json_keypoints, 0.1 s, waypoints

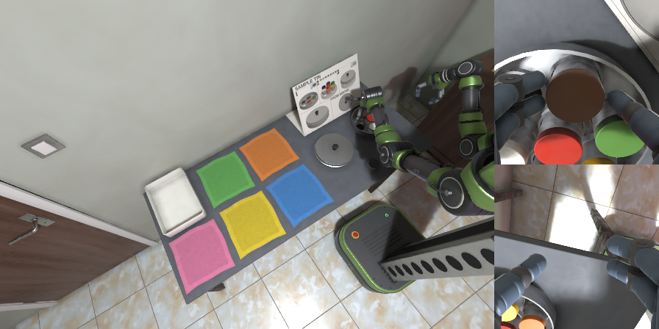R 526 -401 912, 0 0 -100, -93 -37 0, 53, tips 0 -36 145, 12 35 147, -12 34 147. L 663 -119 829, 0 0 -100, 68 -73 0, 54, tips 0 36 145, 12 -35 147, -12 -35 146. Base. Camera 144 771 1980, 44 -14 -89, -48 -87 -10
{"right": {"points": [525.7, -400.5, 1032.2, 559.6, -387.3, 912.1, 491.5, -414.1, 912.3], "thumb": [0.0, -35.8, 145.4], "index": [11.5, 34.7, 146.9], "middle": [-11.5, 34.2, 146.9]}, "left": {"points": [663.6, -119.1, 949.3, 688.7, -146.0, 829.2, 638.3, -91.6, 829.4], "thumb": [0.0, 36.0, 145.3], "index": [11.5, -35.2, 147.0], "middle": [-11.5, -35.2, 146.4]}, "base": [0.0, 0.0, 0.000]}

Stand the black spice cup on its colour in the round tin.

{"right": {"points": [525.7, -400.5, 1032.2, 559.7, -387.3, 912.2, 491.3, -414.1, 912.3], "thumb": [0.0, -35.8, 145.3], "index": [11.5, 34.2, 146.9], "middle": [-11.5, 34.5, 146.9]}, "left": {"points": [662.4, -119.0, 980.0, 691.3, -149.9, 859.9, 633.3, -87.4, 860.1], "thumb": [0.0, 41.6, 145.3], "index": [11.5, -40.9, 147.0], "middle": [-11.5, -40.9, 146.5]}, "base": [-0.1, 0.0, 0.000]}
